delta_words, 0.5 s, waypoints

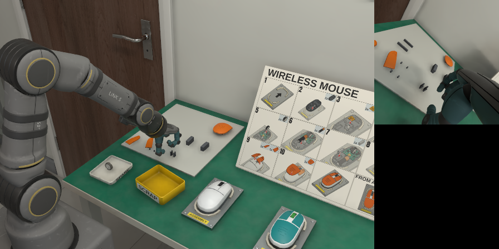R -70 703 923, -1 100 -1, 69 1 72, 18, tips 13 18 90, 14 61 91, 5 36 62. Base. Camera 756, -1 55 83, 100 2 0

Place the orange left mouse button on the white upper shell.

R left 44 down 6 away 60 cw 36 open 1t500500500i500500500m500500501 B500500500
